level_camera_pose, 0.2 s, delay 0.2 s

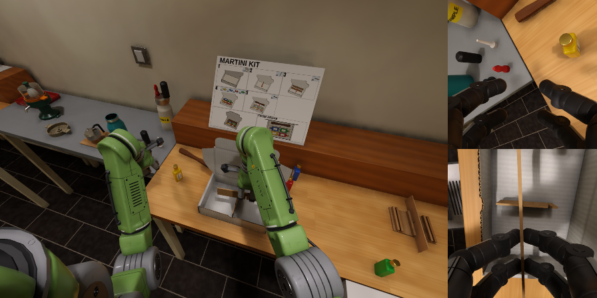R 81 595 354, 1 100 -1, 21 0 98, 0, tips 18 -7 145, 18 6 146, -18 7 146, -18 -6 146. L -282 544 471, -11 82 56, 54 53 -66, 33, tips 18 25 147, 18 -25 147, -18 -25 147, -18 25 146. Base. Camera 1571, 0 72 69, 100 0 0
R520649339501600499521500598000t500500500i500500500m500500500r500500500 L430636368489582556554553434033t500500500i500500500m500500500r500500500 B500500500

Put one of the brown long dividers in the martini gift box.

R511658340500600500530500596000t500515493i500478488m500477488r500523487 L429636368489582556554553434034i500499500m500499500r500501500
